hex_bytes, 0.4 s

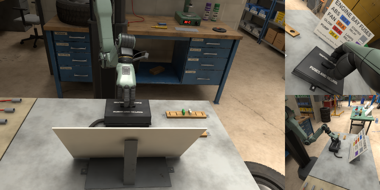R -25 550 770, -2 100 -2, 8 -2 -100, 34, tips 19 30 148, 31 83 150, 8 83 150, -13 48 79. Camera 665, 4 56 83, 100 -7 0

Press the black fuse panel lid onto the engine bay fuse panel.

7E676B4F5800800800B31800800800800800800800800800800800800
